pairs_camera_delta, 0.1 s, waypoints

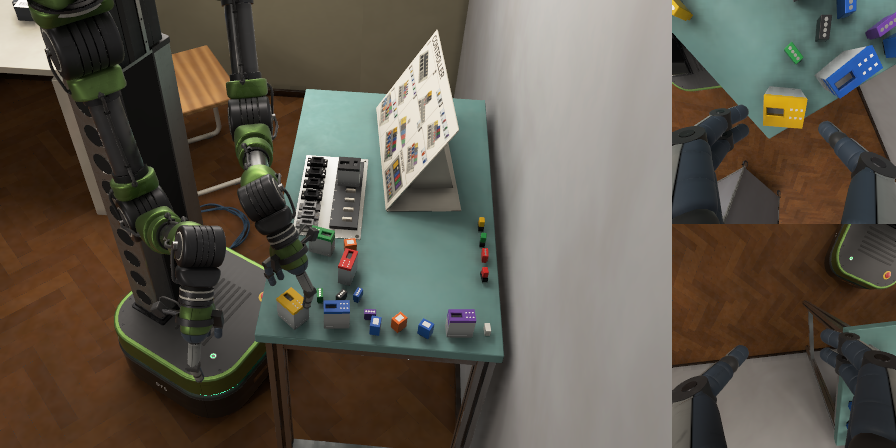R -245 242 1348, -1 68 73, 14 -72 68, 79, tips 0 -49 146, 12 48 147, -12 48 147. L -95 139 1519, 0 69 73, 70 52 -49, 77, tips 0 48 145, 12 -47 147, -12 -47 147. Base. Camera 1303, 1 -68 -73

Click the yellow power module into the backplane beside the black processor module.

R: position x=+1 y=+0 z=+0 grip=+1 thumb thumb_x=+0 thumb_y=-1 thumb_z=+0 index index_x=+0 index_y=+1 index_z=+0 middle middle_x=+0 middle_y=+1 middle_z=+0 | L: position x=+1 y=+27 z=+29 rotation rx=+0.1 ry=-0.4 rz=-0.3 grip=-19 thumb thumb_x=+0 thumb_y=-10 thumb_z=+0 index index_x=+0 index_y=+10 index_z=+0 middle middle_x=+0 middle_y=+10 middle_z=+0 | base forward=+0 left=+0 turn_left=+0.0
